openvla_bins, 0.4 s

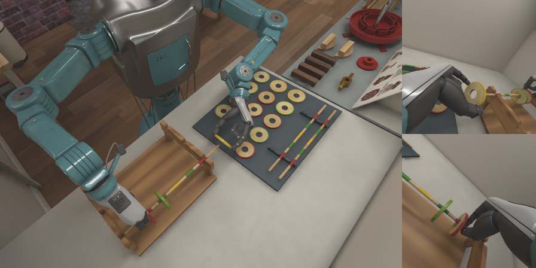R -154 217 637, 7 55 83, 71 56 -43, 0, tips 16 37 124, 16 56 125, 6 44 67. L 76 15 755, -62 78 0, -71 -56 43, 41, tips 15 -8 124, 15 -84 126, 6 -43 67. Base. Camera 742, -7 -56 -83

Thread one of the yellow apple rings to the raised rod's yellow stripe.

128 128 128 128 128 128 0 128 128 128 128 128 128 128 128 128 125 130 127 126 126 129 69 128 128 128 128 128 128 128 128 128 128 128 128
